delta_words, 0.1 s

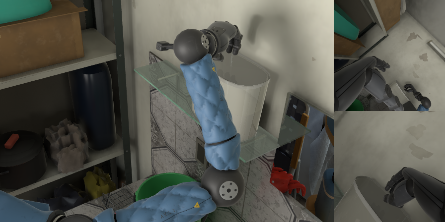R 142 439 923, 31 81 49, 44 -58 68, 10, tips 17 33 124, 25 60 125, 6 61 125, -14 58 121. L -441 370 861, 98 -4 -20, -20 6 -98, 96, tips 17 13 122, 29 -106 124, 6 -107 125, -18 -107 121. Camera 2237, 0 56 83, 100 0 0

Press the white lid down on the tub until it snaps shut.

R right 15 down 5 away 10 tipaway 0 close 9t500505500i499494500m500494500r500495500 L right 1 tipaway 0
